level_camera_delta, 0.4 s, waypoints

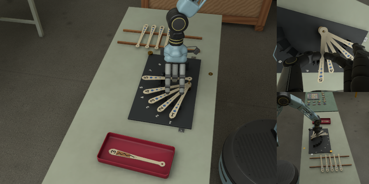R 130 940 1010, -1 98 -17, -7 -17 -98, 5, tips 0 -17 158, 30 101 174, 0 12 161, -30 94 176. Camera 1008, -2 71 70, 100 4 0

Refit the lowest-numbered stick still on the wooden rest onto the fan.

R500505500500499500495t500503498i500500500m500492496r500500500
